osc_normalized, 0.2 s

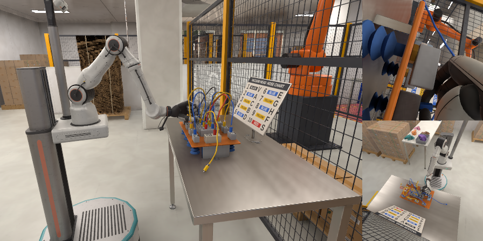R 728 -226 1007, 74 -62 -27, 67 71 21, 0, tips 19 53 152, 26 80 157, 9 64 89, -14 61 79, -32 59 72. Base. Camera 205 -1385 1368, 31 91 -28, 95 -32 -1

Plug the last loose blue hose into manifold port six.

[0.005, -0.005, 0.011, 0.000, 0.000, 0.000, 1.00, 0.000, 0.000, 0.000, 0.000, 0.000, 0.000, 0.000, 0.000, 0.000, 0.000, 0.000, 0.000, 0.000, 0.000, 0.000, 0.000, 0.000, 0.000]
